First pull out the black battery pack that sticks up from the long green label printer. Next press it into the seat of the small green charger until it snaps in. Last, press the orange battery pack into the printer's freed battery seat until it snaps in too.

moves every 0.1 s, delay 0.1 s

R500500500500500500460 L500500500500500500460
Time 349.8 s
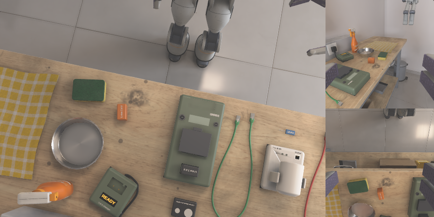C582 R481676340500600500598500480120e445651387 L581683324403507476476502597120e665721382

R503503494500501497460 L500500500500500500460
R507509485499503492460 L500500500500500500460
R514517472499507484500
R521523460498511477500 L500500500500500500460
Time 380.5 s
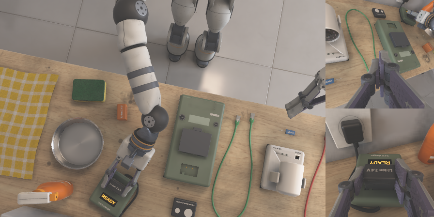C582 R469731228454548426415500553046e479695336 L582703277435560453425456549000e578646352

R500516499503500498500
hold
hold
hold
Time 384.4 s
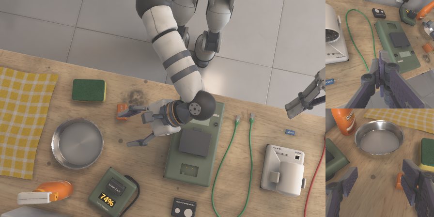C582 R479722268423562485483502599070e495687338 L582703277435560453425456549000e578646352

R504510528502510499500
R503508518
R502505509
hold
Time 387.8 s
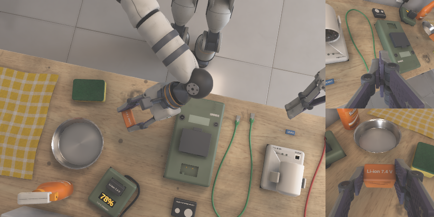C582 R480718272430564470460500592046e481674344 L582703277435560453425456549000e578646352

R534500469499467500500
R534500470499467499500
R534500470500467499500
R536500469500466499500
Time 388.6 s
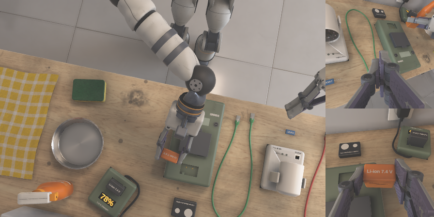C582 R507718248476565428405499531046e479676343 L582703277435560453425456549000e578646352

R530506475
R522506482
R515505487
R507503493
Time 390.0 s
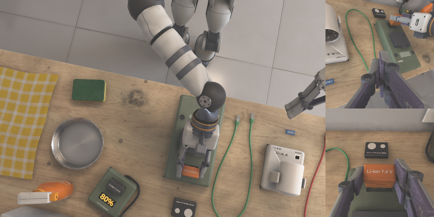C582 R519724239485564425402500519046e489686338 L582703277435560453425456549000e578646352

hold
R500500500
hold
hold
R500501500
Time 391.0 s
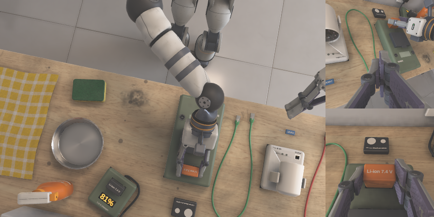C582 R519728239485564425402500519046e489687338 L582703277435560453425456549000e578646352

R501509500502500500500
R501512499
R501514499503500500500
R501516499
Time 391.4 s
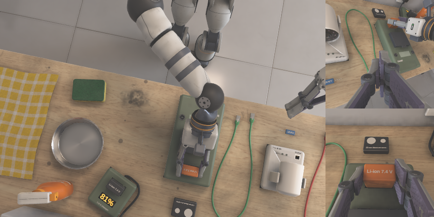C582 R519728239485564425402500519046e489688337 L582703277435560453425456549000e578646352

hold
hold
hold
hold
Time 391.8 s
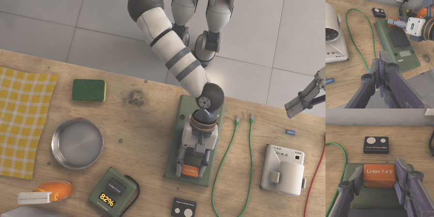C582 R519729239485564425402500519046e489688337 L582703277435560453425456549000e578646352

R500510499
R500505500502500500500
R500502500501500500500
R500499500
R500498500
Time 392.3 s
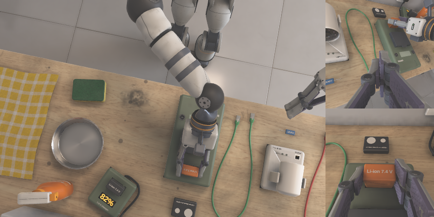C582 R519729239485564425402500519046e489688337 L582703277435560453425456549000e578646352

R500498500500500500500
hold
hold
hold
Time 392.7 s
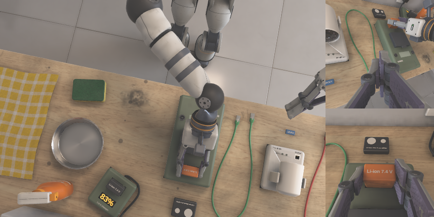C582 R519728239485564425402500519046e489687338 L582702277435559453425456549000e578646353

R500500500500500500500
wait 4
R500500501500500500524 L500501500500500500540
L500501500500500500540
L500501500500500500540
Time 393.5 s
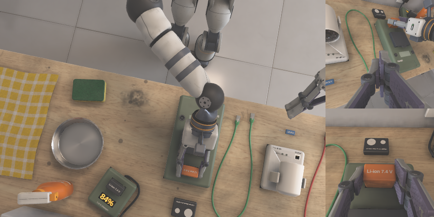C582 R519728239485563424402500520046e489687338 L582702277435559453425456549000e578646353

L500501500500500500540
L500501500500500500540
L500501500500500500540
L500501500501500500525
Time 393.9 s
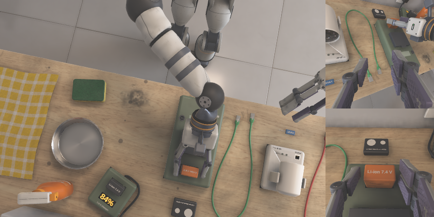C582 R519727239485563424402500520071e489687338 L582703277435559453425456549045e578646352

hold
hold
L500500500
R500498501501500500500
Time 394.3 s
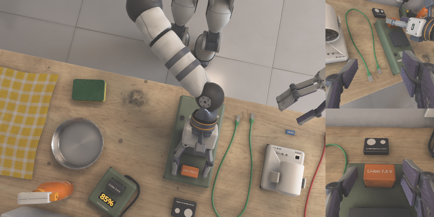C582 R519728239485563424402500520070e489687338 L582703277435560453425456549070e579646352

R501493505
R502485511501500500500
R503478517
R501472522
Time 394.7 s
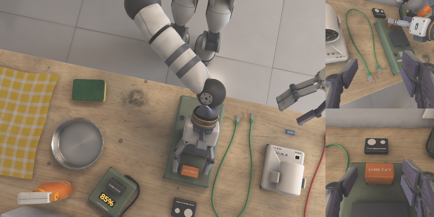C582 R520724242485564425402500519070e488685338 L582703277435560453425456549070e578646352

R497469530
R491468535
R488470538
R487475535
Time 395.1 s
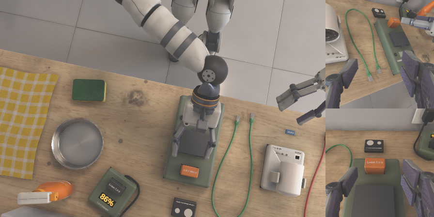C582 R518712254485564424402500519070e480674344 L582703277435560454425456549070e579646352

R489480530
R491484523
R494489517
R496493511
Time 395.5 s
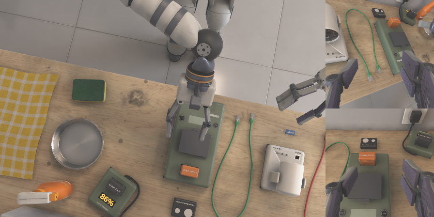C582 R515705264485564424402500519070e472665350 L582703277435560454425456549070e579646352

hold
hold
hold
hold
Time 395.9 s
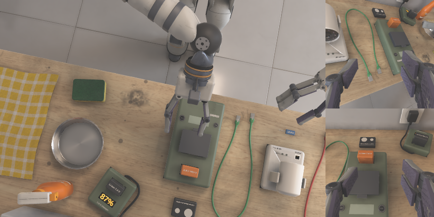C582 R514704266485564425402500519070e470664352 L582703277435560453425456549070e578646352

hold
hold
hold
hold
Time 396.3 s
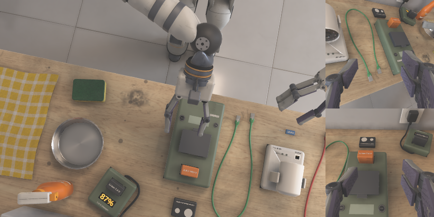C582 R514704266485564425402500520070e470664352 L582703277435560453425456549070e578646352

hold
hold
hold
hold
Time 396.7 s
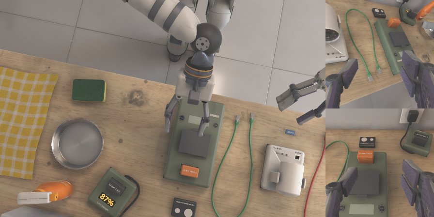C582 R514704266485564425402500520070e470664352 L582703277435560453425456549070e578646352

done
